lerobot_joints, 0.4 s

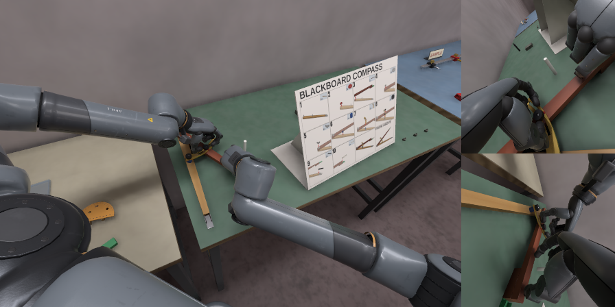R joints 50 17 -77 102 5 -64 23, 496 170 49, 53 -13 -84, 36 93 8, 35, tips 17 11 123, 27 82 125, 6 44 75, -13 40 67. L joints 58 93 -88 118 61 -23 32, 537 317 36, -1 0 -100, -90 43 1, 16, tips 17 -24 108, 26 -69 109, 6 -44 75, -13 -40 66. Torso joints 618. Base. Head 25 49. Camera 118 32 570, 60 28 -75, 42 -91 0
{"right_j1.pos": 49.7, "right_j2.pos": 17.4, "right_j3.pos": -77.0, "right_j4.pos": 102.1, "right_j5.pos": 5.4, "right_j6.pos": -63.8, "right_j7.pos": 22.9, "right_grip.pos": 37, "right_thumb_x.pos": 16.9, "right_thumb_y.pos": 11.2, "right_thumb_z.pos": 123.4, "right_index_x.pos": 26.8, "right_index_y.pos": 82.1, "right_index_z.pos": 125.0, "right_middle_x.pos": 5.6, "right_middle_y.pos": 43.8, "right_middle_z.pos": 75.1, "right_ring_x.pos": -13.1, "right_ring_y.pos": 40.1, "right_ring_z.pos": 66.9, "left_j1.pos": 58.2, "left_j2.pos": 93.4, "left_j3.pos": -88.4, "left_j4.pos": 118.2, "left_j5.pos": 60.7, "left_j6.pos": -22.6, "left_j7.pos": 32.0, "left_grip.pos": 17, "left_thumb_x.pos": 17.3, "left_thumb_y.pos": -23.7, "left_thumb_z.pos": 107.8, "left_index_x.pos": 26.0, "left_index_y.pos": -69.0, "left_index_z.pos": 108.6, "left_middle_x.pos": 5.6, "left_middle_y.pos": -44.0, "left_middle_z.pos": 74.6, "left_ring_x.pos": -13.1, "left_ring_y.pos": -40.4, "left_ring_z.pos": 66.3, "t1.pos": 617.8, "forward.pos": 0.0, "left.pos": 0.0, "turn_left.pos": 0.0, "pan.pos": 24.8, "tilt.pos": 48.7}

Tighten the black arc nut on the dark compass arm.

{"right_j1.pos": 49.0, "right_j2.pos": 17.5, "right_j3.pos": -77.5, "right_j4.pos": 100.7, "right_j5.pos": 5.0, "right_j6.pos": -62.5, "right_j7.pos": 23.4, "right_grip.pos": 37, "right_thumb_x.pos": 24.9, "right_thumb_y.pos": 11.1, "right_thumb_z.pos": 124.4, "right_index_x.pos": 26.7, "right_index_y.pos": 82.6, "right_index_z.pos": 125.1, "right_middle_x.pos": 5.6, "right_middle_y.pos": 43.8, "right_middle_z.pos": 74.7, "right_ring_x.pos": -13.1, "right_ring_y.pos": 40.6, "right_ring_z.pos": 66.9, "left_j1.pos": 42.0, "left_j2.pos": 90.7, "left_j3.pos": -73.3, "left_j4.pos": 121.5, "left_j5.pos": 33.0, "left_j6.pos": -40.9, "left_j7.pos": 76.1, "left_grip.pos": 17, "left_thumb_x.pos": 17.2, "left_thumb_y.pos": -23.5, "left_thumb_z.pos": 107.8, "left_index_x.pos": 26.2, "left_index_y.pos": -69.6, "left_index_z.pos": 108.7, "left_middle_x.pos": 5.6, "left_middle_y.pos": -44.0, "left_middle_z.pos": 74.7, "left_ring_x.pos": -13.3, "left_ring_y.pos": -40.5, "left_ring_z.pos": 65.7, "t1.pos": 617.8, "forward.pos": 0.0, "left.pos": 0.0, "turn_left.pos": 0.0, "pan.pos": 24.7, "tilt.pos": 48.7}
